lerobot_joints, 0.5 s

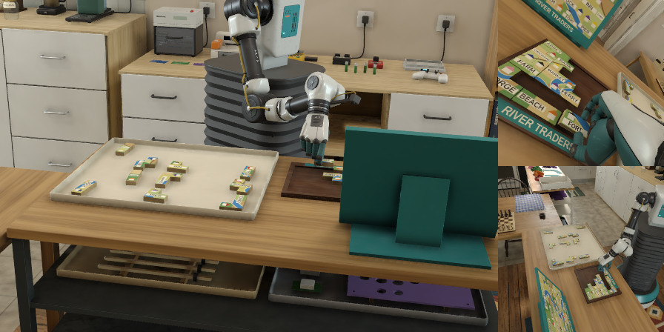R joints 25 9 95 -20 -94 51, 509 -365 31, 0 3 -100, 54 -84 -2, 13, tips 17 27 107, 18 65 108, 7 45 63, -10 44 55, -22 41 51. Torso joints 282. Base. Camera 1606 -1867 708, -63 69 -35, 73 68 3
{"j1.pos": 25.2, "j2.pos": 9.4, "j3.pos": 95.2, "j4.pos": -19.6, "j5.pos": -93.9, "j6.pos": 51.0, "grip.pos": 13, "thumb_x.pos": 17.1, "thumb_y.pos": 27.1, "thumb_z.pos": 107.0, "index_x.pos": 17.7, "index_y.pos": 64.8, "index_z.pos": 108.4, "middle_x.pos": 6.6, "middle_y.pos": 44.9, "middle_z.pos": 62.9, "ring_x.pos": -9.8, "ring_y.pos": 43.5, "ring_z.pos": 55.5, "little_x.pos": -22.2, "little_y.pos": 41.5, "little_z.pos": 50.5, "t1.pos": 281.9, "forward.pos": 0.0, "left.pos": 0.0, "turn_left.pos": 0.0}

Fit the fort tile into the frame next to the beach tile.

{"j1.pos": 23.8, "j2.pos": 9.0, "j3.pos": 93.5, "j4.pos": -20.1, "j5.pos": -91.2, "j6.pos": 52.3, "grip.pos": 0, "thumb_x.pos": 16.8, "thumb_y.pos": 36.1, "thumb_z.pos": 102.9, "index_x.pos": 19.8, "index_y.pos": 52.8, "index_z.pos": 102.4, "middle_x.pos": 6.6, "middle_y.pos": 44.9, "middle_z.pos": 62.9, "ring_x.pos": -9.9, "ring_y.pos": 43.7, "ring_z.pos": 55.4, "little_x.pos": -21.9, "little_y.pos": 41.5, "little_z.pos": 50.4, "t1.pos": 281.9, "forward.pos": 0.0, "left.pos": 0.0, "turn_left.pos": 0.0}
